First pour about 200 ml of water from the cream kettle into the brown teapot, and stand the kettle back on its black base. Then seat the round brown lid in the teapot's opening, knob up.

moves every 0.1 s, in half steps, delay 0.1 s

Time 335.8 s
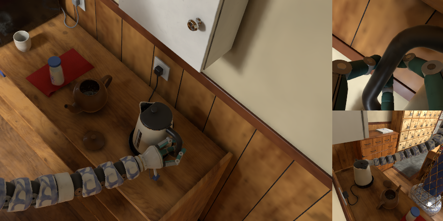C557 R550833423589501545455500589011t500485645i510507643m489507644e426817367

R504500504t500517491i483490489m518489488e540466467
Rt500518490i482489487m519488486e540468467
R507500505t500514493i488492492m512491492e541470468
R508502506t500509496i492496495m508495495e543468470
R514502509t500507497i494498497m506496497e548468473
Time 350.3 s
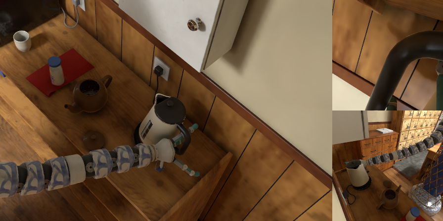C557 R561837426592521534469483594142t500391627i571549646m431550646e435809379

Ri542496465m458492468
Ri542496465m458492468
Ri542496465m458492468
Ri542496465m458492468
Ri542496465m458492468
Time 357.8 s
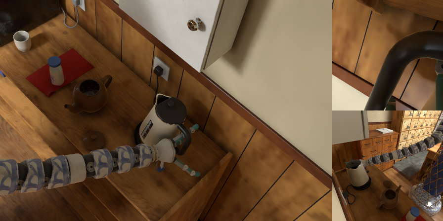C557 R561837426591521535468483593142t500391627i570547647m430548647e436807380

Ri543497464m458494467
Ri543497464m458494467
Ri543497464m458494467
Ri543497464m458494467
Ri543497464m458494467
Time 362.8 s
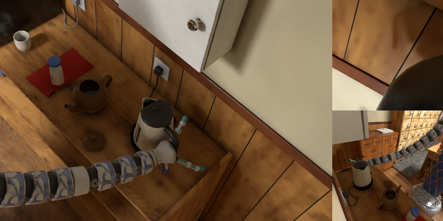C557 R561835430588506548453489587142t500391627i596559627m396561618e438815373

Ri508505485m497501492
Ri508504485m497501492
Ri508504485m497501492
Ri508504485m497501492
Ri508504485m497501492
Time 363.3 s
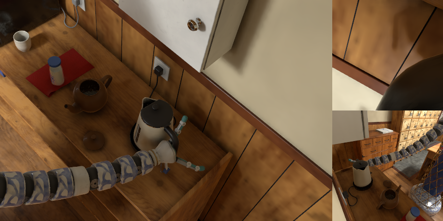C557 R561835430587505548453489587142t500391627i597558627m396560618e438815373

Ri508504485m497501492
Ri508504485m497501492
Ri508504485m497501492
Ri508504485m497501492
Ri508504485m497501492
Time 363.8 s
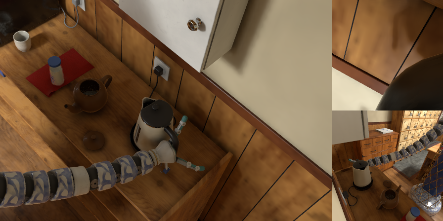C557 R561835430587505548453488587142t500391627i597557627m396561618e438815373

Ri508504485m497501492
Ri508503485m497501492
Ri508503485m497501492
Ri508503485m497501492
Ri508503484m497501492
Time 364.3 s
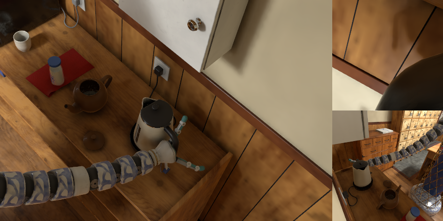C557 R561835430587505548452488587142t500391627i597557627m396561618e438815373

Ri508504484m497501492
Ri508504484m497501492
Ri508504484m497501492
Ri508503484m497501492
Ri509503484m497501492
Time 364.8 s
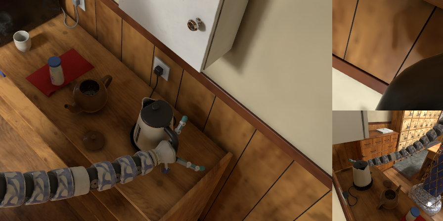C557 R561835430587505548452488587142t500391627i597557627m396561618e438815373

Ri509503484m497501492
Ri508503484m497501492
Ri508504484m497500492
Ri508504484m497500492
Ri508504484m497500492
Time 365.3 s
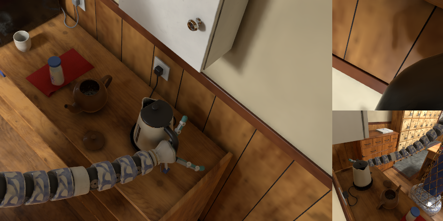C557 R561835430587505548452488587142t500391627i597556627m395560618e438815373

Ri508504484m497501492
Ri508504484m498501492
Ri508504484m498501492
Ri508504484m498501492
Ri508504484m497501492
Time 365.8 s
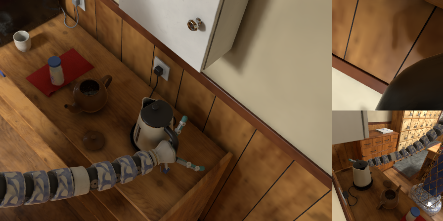C557 R561835430587505548452488587142t500391627i597556627m395560618e438815373

Ri508504484m497501492
Ri508504484m497501492
Ri508504484m497501492
Rt500503502i504501491m504497500
Rt500512511i489493507m518489516
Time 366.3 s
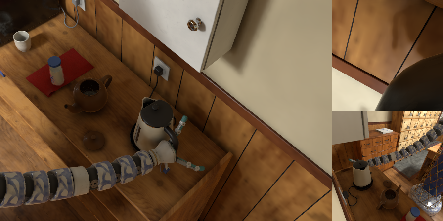C557 R561835430587505548453488587142t500392627i597556627m396560619e438815373

Rt500513511i487493509m519489518
Rt500513510i487494508m516491513
Rt500514509i493496504m509495507
Rt500512508i489494508m508495506
Rt500510506m513493509
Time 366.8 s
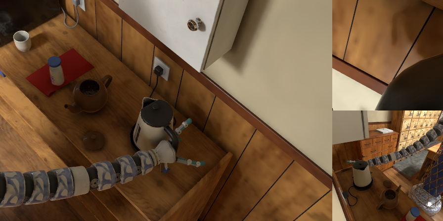C557 R561836430587506549452488587142t500412643i581547639m417548638e438815373

Rt500508504i491495507m513493509
Rt500507502i491495504m511493506
Ri496497502m504497503
Rt500498499i496498501m504497501
Rt500496499i498499500
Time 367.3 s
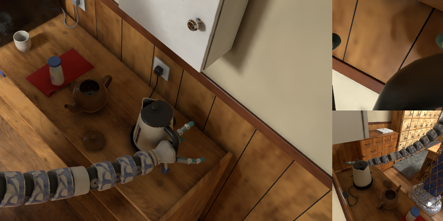C557 R561836430587506549452488587142t500421647i570540646m429541646e439815373

Rt500499500
Rt500501501i497498501m503498501
Rt500506502i493496502m508495502
Rt500501500i501500500m500499500
Rt500501499i502501499
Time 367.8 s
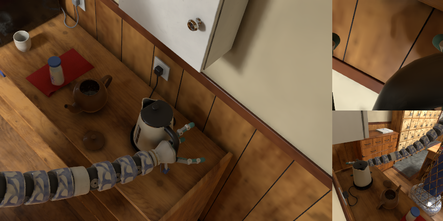C557 R561836430587506549452488587135t500422648i564537648m436537648e439815373

Ri504502499m496502499
Rm497502499
hold
hold
hold
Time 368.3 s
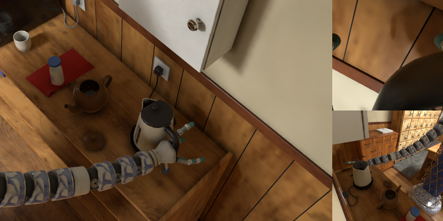C557 R561836430587506549452488587142t500421646i568539647m431540646e439815373

hold
hold
Rm500499500
hold
hold
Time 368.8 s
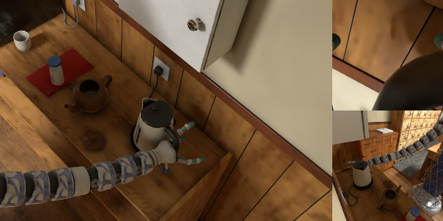C557 R561835430587506549452488587142t500421646i568539647m431540646e439815373

hold
hold
Rm500499501
hold
hold
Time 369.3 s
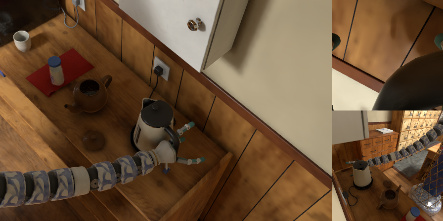C557 R561835430587506549452488587142t500421646i568539647m431539647e439815373

hold
Rm501500500
hold
hold
hold
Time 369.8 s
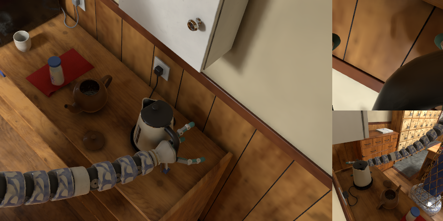C557 R561835430587506549452488587142t500421646i568539647m432539647e439815373

hold
Rm499500499
hold
hold
hold
